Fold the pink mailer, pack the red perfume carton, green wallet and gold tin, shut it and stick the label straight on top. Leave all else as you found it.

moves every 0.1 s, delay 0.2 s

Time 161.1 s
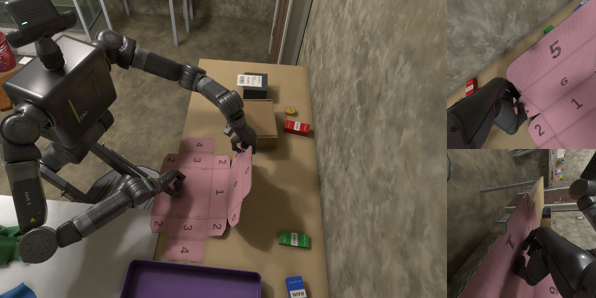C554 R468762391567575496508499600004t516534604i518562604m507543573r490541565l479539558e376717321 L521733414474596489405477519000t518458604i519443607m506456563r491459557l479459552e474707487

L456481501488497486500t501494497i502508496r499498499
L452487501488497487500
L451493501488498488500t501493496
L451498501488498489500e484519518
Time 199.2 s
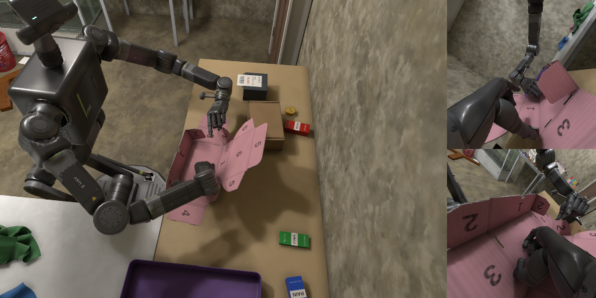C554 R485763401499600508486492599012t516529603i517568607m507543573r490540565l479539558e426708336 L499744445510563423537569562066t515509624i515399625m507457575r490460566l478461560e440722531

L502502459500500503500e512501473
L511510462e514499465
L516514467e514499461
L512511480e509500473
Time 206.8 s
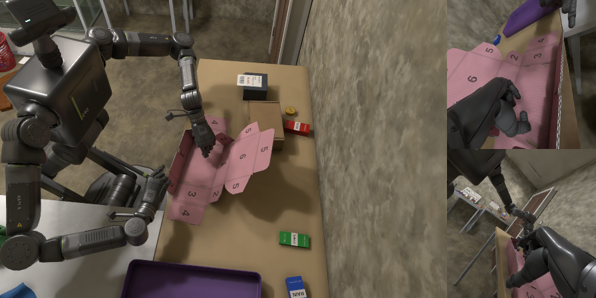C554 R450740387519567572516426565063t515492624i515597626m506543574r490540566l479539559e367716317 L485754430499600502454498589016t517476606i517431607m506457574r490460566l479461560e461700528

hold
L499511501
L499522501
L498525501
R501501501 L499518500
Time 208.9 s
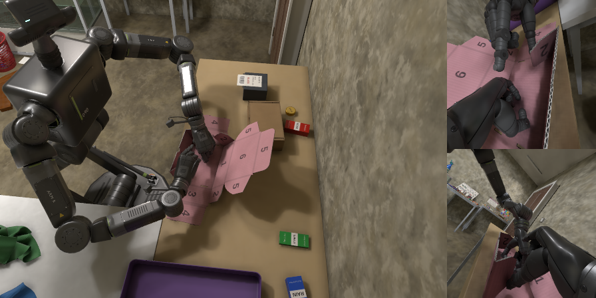C554 R474743412519567572516426565064t514491624i515597626m506543574r490540566l479539559e394726332 L485763429500600500454500589009t517471604i518435605m506457567r490459560l479460554e460704527

R510494484 Lm500500503r500500502l500500502
R521489464t502501500 Lr500500502l501500502
R516491450t502500500e502486489 Lm500500502r500500502
R506497447t502498500e495487486 Ll500500502
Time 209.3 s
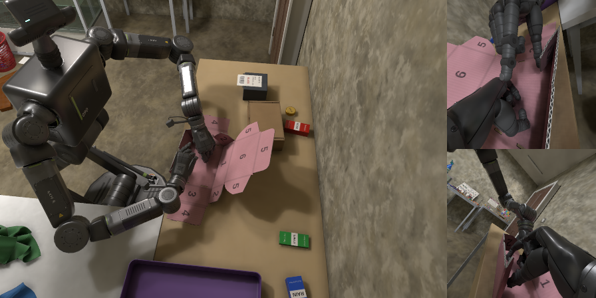C554 R473744414519567572516426565061t513494625i515597626m506543574r490540566l479539559e393728333 L485763429500600500454500589010t517471604i518435605m506456570r490459562l478460556e460704527

R509500447t501498500e499489490 Lm500500502
R519499449e512491499 Lr500500501
R526499453499500499500e521490504
R526501461499500496500e524491507
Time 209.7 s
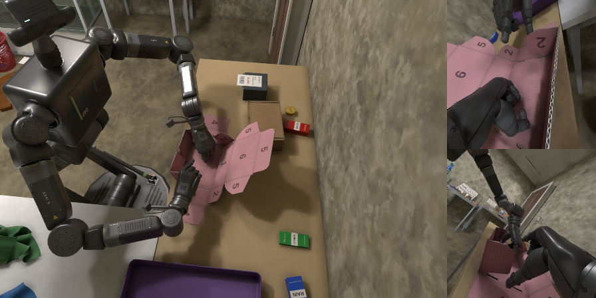C554 R476743396519567572516426565063t515492624i515597626m506543574r490540566l479539559e392723329 L485763429500600500454500589010t517471604i518435605m506456572r490459564l478460558e460704527

R523504477497500490500 Li499496503
R519507491496500484500
R516509500495500481500
R515510501495500480500
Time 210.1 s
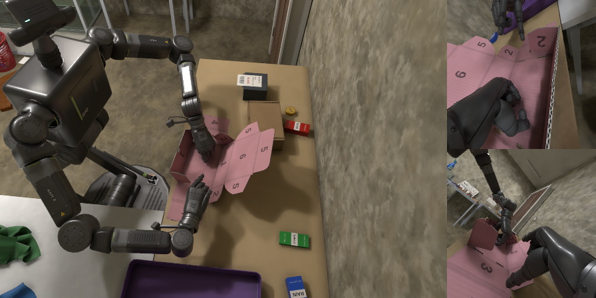C554 R487744379525566571510426566063t515493624i515597626m506543574r490540566l479539559e400720331 L485763429500600500454500589011t517471604i518435605m506456573r490459565l478460559e460704527

R515510500494500481500
R515509502495500481500
R513506513496500486500
R507503523498500492500
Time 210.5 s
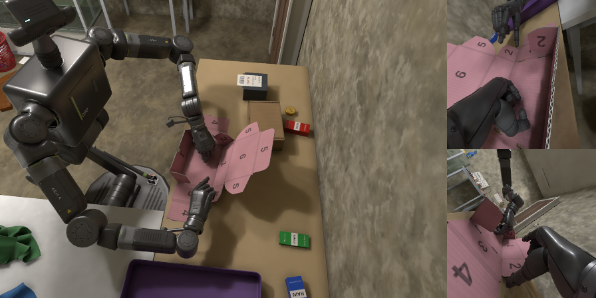C554 R494748379542562566490431572063t515493624i515598626m506543574r490540566l479539559e405722336 L485763429500600500454500589011t517471604i518435605m506456573r490459565l478460559e460704527

R492495522500500500500e488505495
R477487515502500507500e476502482
R472481519503500512500t501504501e476500481
R479478527504500513500t502504501e485499488
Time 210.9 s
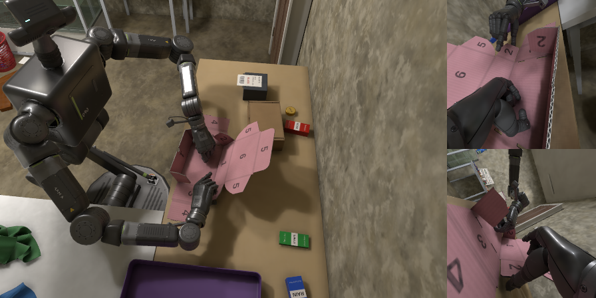C554 R495748385547560565485433573067t514489623i515598626m506543574r490540566l479539559e405724338 L485763429500600500454500589011t517472604i518435605m506456573r490459565l478460559e460704528

R492480535503500512500t502504501e499498498
R502486539503500511500t501503501e509499506
R511494539e517502515
R515502536501500503500e519503519
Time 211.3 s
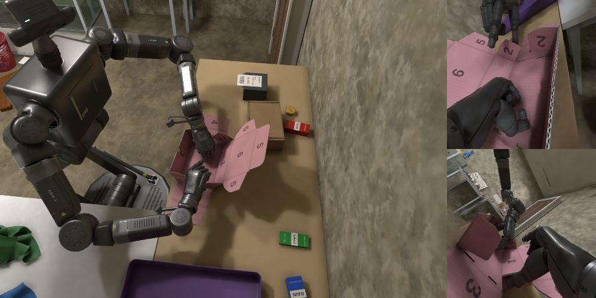C554 R488741394538564567495429571064t515491624i515598626m506543574r490540566l479539559e399723333 L485763429500600500454500589011t517472604i518435605m506456573r490459565l478460559e460704528

R512504523t500503501
R506501510
hold
hold
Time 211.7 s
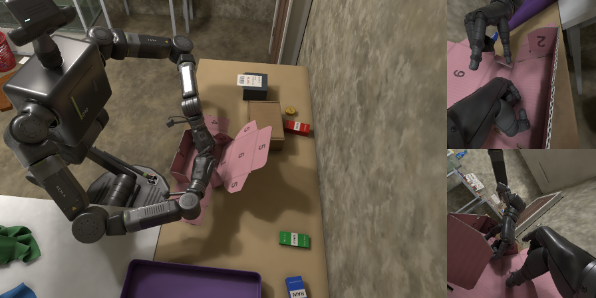C554 R492741408534565568499428569063t516493625i515598626m506543574r490540566l479539559e406724339 L485763429500600500454500589011t517472604i518435605m506456573r490459565l478460559e460704527

hold
Rt499501500
hold
R500500499
Rt499500499
R500500499
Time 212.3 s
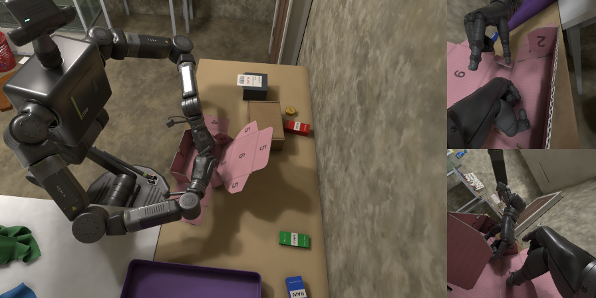C554 R492741408534565568499428569062t515494625i515598626m506543574r490540566l479539559e406724339 L485763429500600500454500589011t517472604i518435605m506456573r490459565l478460559e460704528

Rt499499499
R500500500
Rt500499500
R506505505t500499500
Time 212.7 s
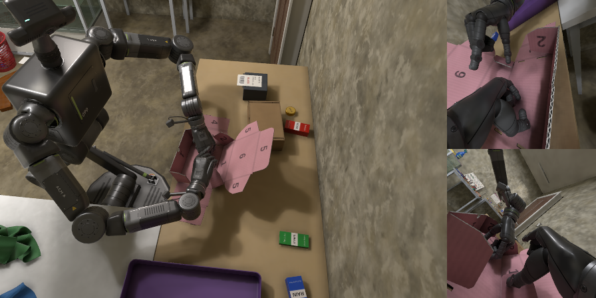C554 R492741408534565568499428569062t515494624i515598626m506543574r490540566l479539559e406724339 L485763429500600500454500589011t517472604i518435605m506456573r490459565l478460559e460704527

R517513512t500499500
R520514515
R513509510t500499500
R496496496
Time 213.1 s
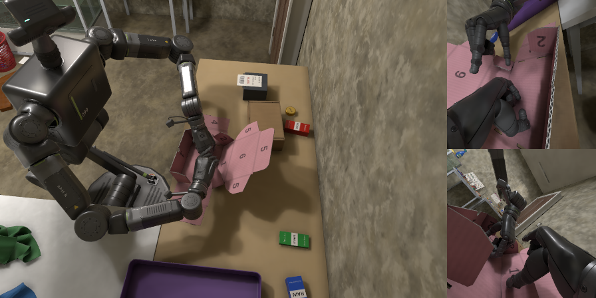C554 R495743409534565568499428569063t515493624i515598626m506543574r490540566l479539559e408725342 L485763429500600500454500589011t517472604i518435605m506456573r490459565l478460559e460704528

R478485481t498500500
R470482466500500499500
R472488454500500497500e469494467
R479497454501500501500e478492475
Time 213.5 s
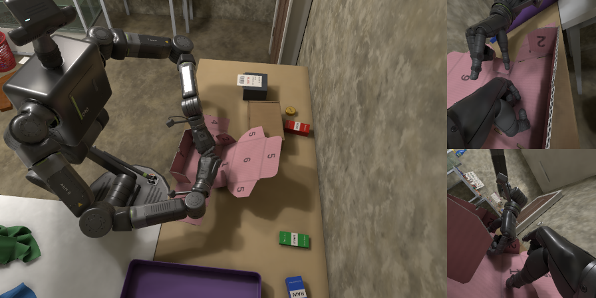C554 R495743409534565568499428570064t515492624i515598626m506543574r490540566l479539559e408725342 L485763430500600500454500589011t517472604i518435605m506456573r490459565l478460559e460704527

R486500461503499510500t501500500
R489499470504500516500
R491496475503501518500
R494492480500505516500
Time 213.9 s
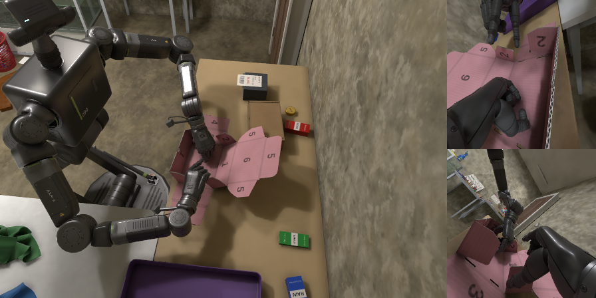C554 R486740394534565568500428569064t514492624i515598626m506543574r490540566l479539559e398722331 L485763430500600500454500589011t517472604i518435605m506456573r490459565l478460559e459704528

R498486486496510512500
R501481492492514508500
R503478496490516505500
R504479498490517504500e486473478
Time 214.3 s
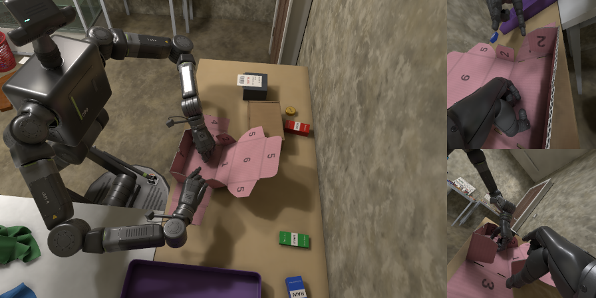C554 R483738384522570568522429567064t515492624i515598626m506543574r490540566l479539559e394718326 L485763429500600500454500589011t517472604i518435605m506456573r490459565l478460559e459704528

R503483500491517505500e488472480
R502487502492518505500
R501492504494519505500
R500495505496519504500
